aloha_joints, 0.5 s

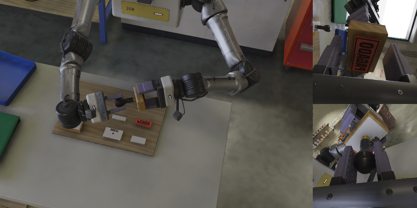R joints 79 -3 -42 25 -40 94 133, 653 50 278, -41 90 14, 71 42 -57, 29. L joints 63 38 -43 97 101 -44 -123, 623 116 290, 41 -90 -15, -4 -18 98, 65. Torso joints 283. Camera 1462 293 1372, -60 -9 -79, -22 97 5
[1.102, 0.670, -0.749, 1.687, 1.762, -0.763, -2.151, 0.69, 1.381, -0.052, -0.741, 0.429, -0.691, 1.645, 2.328, 0.31, 0.283]

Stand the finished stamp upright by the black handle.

[1.264, 0.877, -0.825, 1.713, 1.711, -1.020, -1.998, 0.69, 1.282, 0.039, -0.720, 0.796, -0.965, 1.570, 1.829, 0.00, 0.283]
